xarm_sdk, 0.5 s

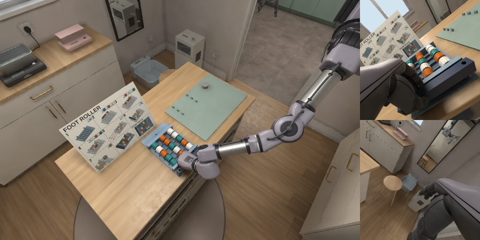R 487 -386 1201, 0 0 -100, 100 0 0, 96, tips 15 -12 123, 26 105 124, 5 106 125, -16 106 122, -40 102 103. L 364 699 904, 13 -2 -99, -99 9 -13, 15, tips 15 -32 124, 22 -61 125, 5 -61 125, -12 -43 56, -28 -40 51. Base. Camera 153 1038 1837, 35 -47 -81, -80 -60 0
right.set_servo_cartesian([486.9, -386.5, 1201.3, -180.0, 0.0, 90.0])
right.set_gripper_position(850)
right.move_thumb(15.0, -12.1, 123.1)
right.move_index(25.9, 105.4, 124.4)
right.move_middle(5.0, 106.3, 125.3)
right.move_ring(-16.1, 106.2, 121.7)
right.move_little(-39.7, 102.0, 103.2)
left.set_servo_cartesian([363.9, 699.5, 904.1, -172.3, -0.7, -95.1])
left.set_gripper_position(129)
left.move_thumb(14.6, -31.8, 123.7)
left.move_index(21.7, -61.3, 125.1)
left.move_middle(5.0, -61.4, 125.0)
left.move_ring(-11.8, -42.8, 56.1)
left.move_little(-27.7, -40.1, 50.9)
base.move(0.0, 0.0, 0.0)

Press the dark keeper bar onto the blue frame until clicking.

right.set_servo_cartesian([487.0, -386.4, 1201.3, -180.0, 0.0, 90.0])
right.move_thumb(15.0, -12.0, 123.1)
left.set_servo_cartesian([365.1, 699.7, 897.1, -172.0, -1.1, -95.1])
left.set_gripper_position(1)
left.move_thumb(17.8, -53.6, 115.4)
left.move_index(20.7, -49.6, 121.1)
left.move_middle(5.0, -51.4, 120.4)
left.move_ring(-11.6, -42.0, 55.7)
left.move_little(-27.5, -40.2, 50.9)
base.move(-0.1, 0.0, 0.0)
